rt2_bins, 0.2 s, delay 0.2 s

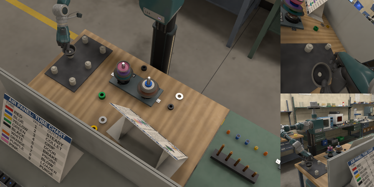R 410 -377 951, 0 -1 -100, 77 64 -1, 34, tips 15 13 109, 15 80 110, 6 43 74, -10 40 66, -21 39 59. Base. Camera 1266 632 2506, -45 -26 -85, -55 83 4

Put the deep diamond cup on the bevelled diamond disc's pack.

0 128 128 128 128 128 128 141 130 122 136 128 137 137 128 130 144 128 126 137 128 127 131 128 128 128
